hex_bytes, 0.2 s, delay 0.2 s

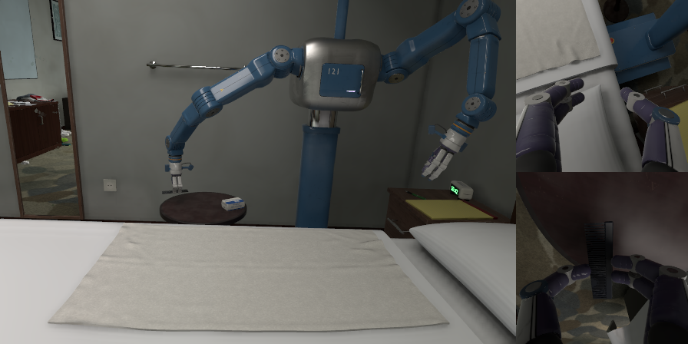R -361 549 1537, -1 100 0, 37 1 -93, 26, tips 0 -23 130, 12 20 130, -12 19 131. L 560 275 1075, -41 90 17, 32 -3 95, 52, tips 0 35 145, 12 -34 147, -12 -33 147. Camera 1101, 1 27 96, 100 -5 0

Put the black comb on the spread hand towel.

72E96C7DD78282682CE9E800800800800800800800800800800800800800800800964800800800800800800800800800
